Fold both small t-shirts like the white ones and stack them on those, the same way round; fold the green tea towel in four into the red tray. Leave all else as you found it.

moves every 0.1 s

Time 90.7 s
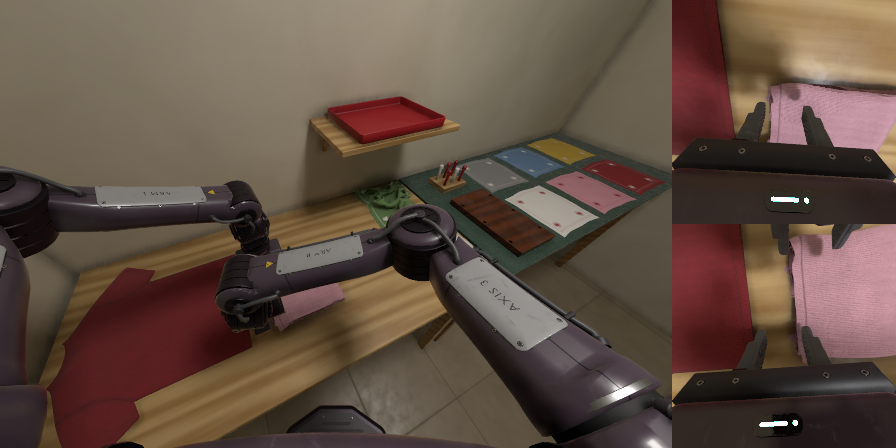C545 R456648310485593534591500541045e536562300 L453646336500600500591500541047e406540292 E500545

R518492499495500498500
R519495499495500498500
R518497500496500498504
R517498500497500498500
R515499501498500498500e509493503
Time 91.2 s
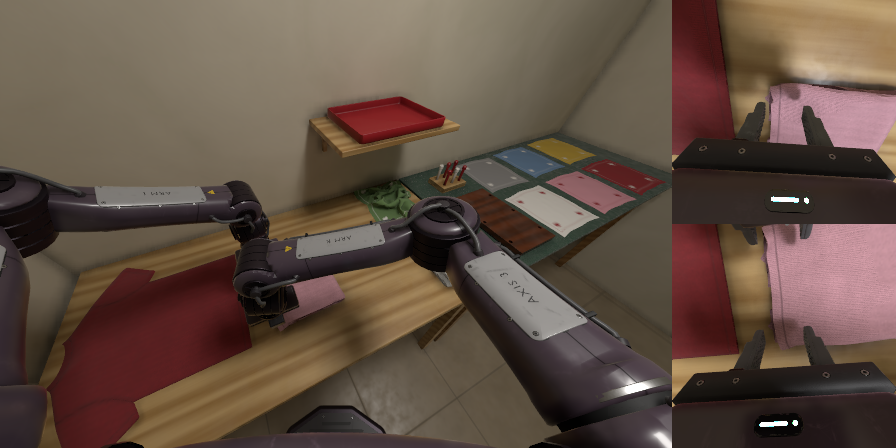C545 R465646310488596526591500541049e544560302 L453646336500600500591500541047e406541291 E500545

R512499500498500499500
R508499501
R505500500499500500500
hold
hold
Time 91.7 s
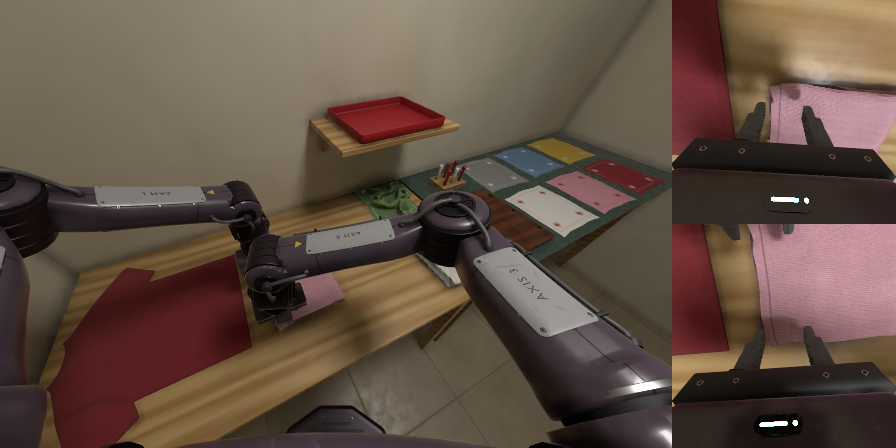C545 R469646310489597524591500541049e546558303 L453646336500600500591500541047e406540291 E500545

hold
R505503501 L508504503500500500503
R510508503 L515508508
R510511504500500499500 L517511509501500499500
R507512503501500498500 L513513507
